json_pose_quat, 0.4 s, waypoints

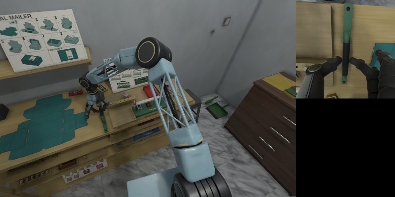R 725 364 870, 0 0 -100, -15 99 0, 22, tips 0 -24 175, 30 96 176, 0 21 177, -30 96 176. Camera 19 183 1635, 68 -18 -71, -25 -97 0
{"arm": {"position": [0.725, 0.364, 0.870], "rotation": [0.001, 0.074, -0.997, -0.002], "gripper": 0.022, "thumb": [0.000, -0.024, 0.175], "index": [0.030, 0.096, 0.176], "middle": [0.000, 0.021, 0.177], "ring": [-0.030, 0.096, 0.176]}}

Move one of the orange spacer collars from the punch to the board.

{"arm": {"position": [0.723, 0.353, 0.924], "rotation": [0.001, 0.070, -0.998, -0.002], "gripper": 0.036, "thumb": [0.000, -0.030, 0.176], "index": [0.030, 0.121, 0.160], "middle": [0.000, 0.029, 0.177], "ring": [-0.030, 0.121, 0.160]}}
